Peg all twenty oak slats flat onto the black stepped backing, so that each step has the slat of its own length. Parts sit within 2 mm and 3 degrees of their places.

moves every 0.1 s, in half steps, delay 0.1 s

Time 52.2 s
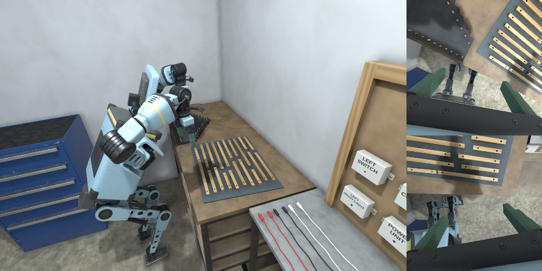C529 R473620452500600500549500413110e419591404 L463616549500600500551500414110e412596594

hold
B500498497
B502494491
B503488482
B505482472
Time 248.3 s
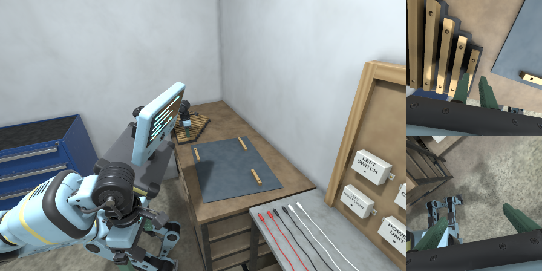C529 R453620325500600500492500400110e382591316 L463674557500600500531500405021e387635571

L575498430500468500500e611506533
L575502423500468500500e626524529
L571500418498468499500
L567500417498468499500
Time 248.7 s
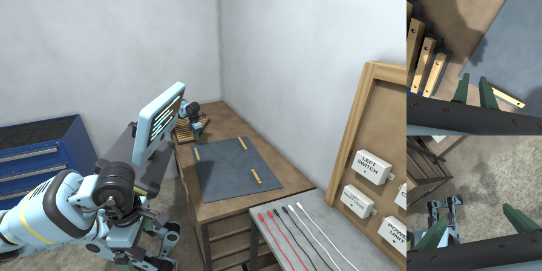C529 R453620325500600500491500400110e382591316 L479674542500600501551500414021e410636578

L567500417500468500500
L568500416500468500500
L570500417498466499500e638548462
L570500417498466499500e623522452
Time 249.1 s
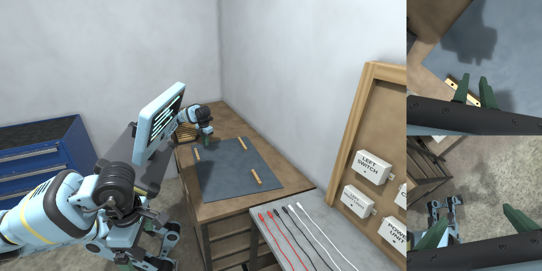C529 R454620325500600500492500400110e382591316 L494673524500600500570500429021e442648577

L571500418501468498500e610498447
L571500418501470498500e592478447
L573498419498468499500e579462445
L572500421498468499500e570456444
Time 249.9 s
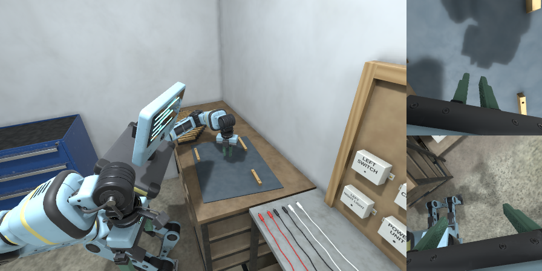C529 R454620325500600500491500400110e382592316 L525673489500600501595500470021e482640552

L575502420498468499500
L575500420498468499500
L572504421498468499500
L572500421498468499500
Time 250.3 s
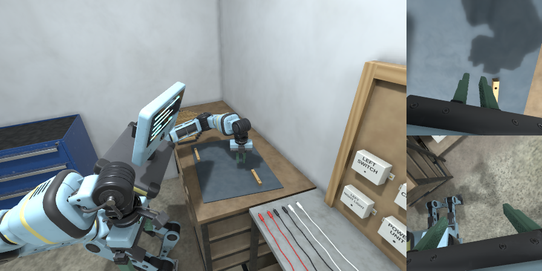C529 R453620325500600500492500400110e382591317 L543673470500600501600500497021e497637528

L567508427498472499500
L556520439499476497500
L541532458498482499500
L525538478498490499500
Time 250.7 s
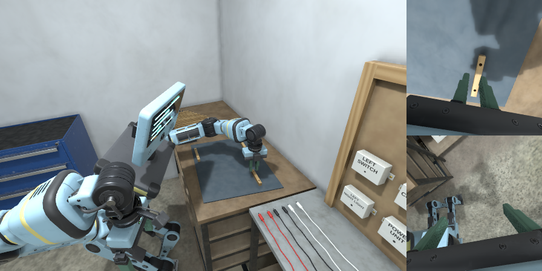C529 R454620325500600500491500400110e382591317 L554676457500600501599500514021e502636513

L511534491
L504518498
hold
hold
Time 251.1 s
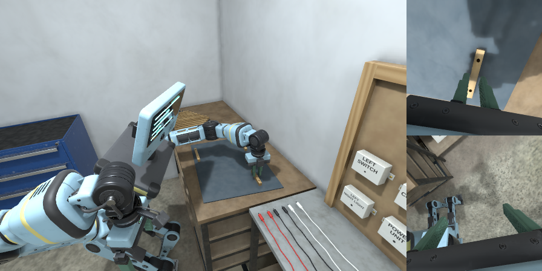C529 R453620325500600500491500400110e382591317 L557681455500600500599500517021e503639509

L501504503
L501510506
L499516504e500502507
L499520502e499500504
L500522500e501508503
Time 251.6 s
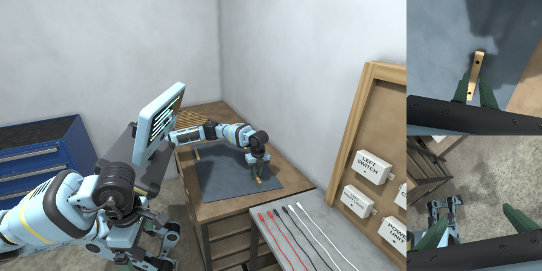C529 R454620325500600500491500400110e382592317 L557683456500600500599500517021e503640510

L500522500
hold
L502502501
hold
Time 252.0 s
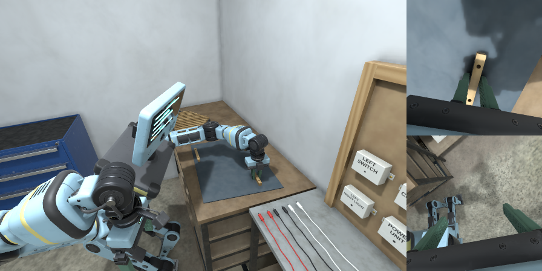C529 R454620325500600500491500400110e382591317 L556687456500600500599500517021e503642511

hold
L501500498500500500479
hold
hold
hold
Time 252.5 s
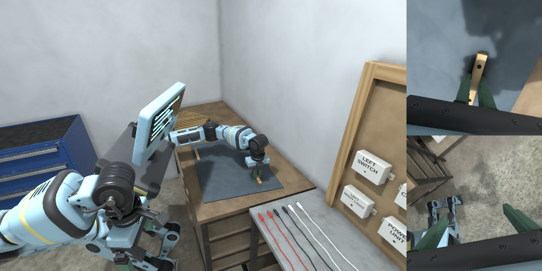C529 R454620325500600500491500400110e382591317 L557687456500600500599500517014e503642510

L500494500
L500470500
L500444500
L499428502
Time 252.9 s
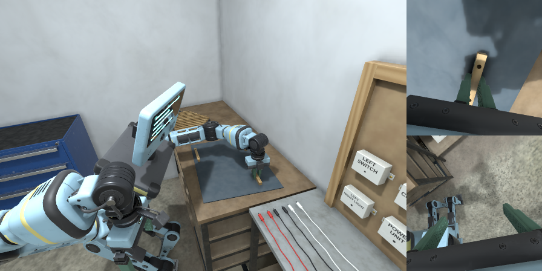C529 R454620325500600500492500400110e382591317 L557683456500600500599500517014e503639510

L498428499
L498454499
L500484500
hold
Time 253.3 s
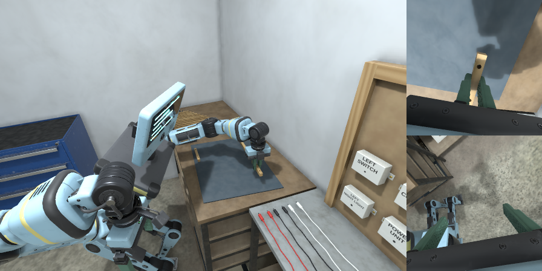C529 R453620325500600500491500400110e382591317 L556671456500600500599500517014e502634508

hold
hold
B499503500
B497509500
